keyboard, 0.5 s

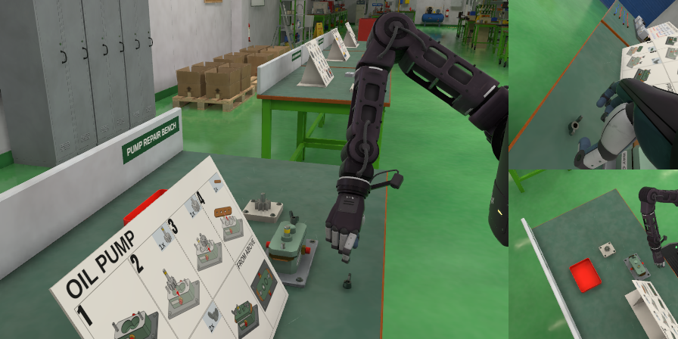R 188 462 785, 3 100 0, -40 1 -92, 32, tips 13 8 92, 13 70 92, 5 37 62, -8 34 55, -18 34 49. Base. Camera 1375, 0 34 94, 100 -1 0

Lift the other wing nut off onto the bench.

> a11 r14 w22 i3 e19 j4
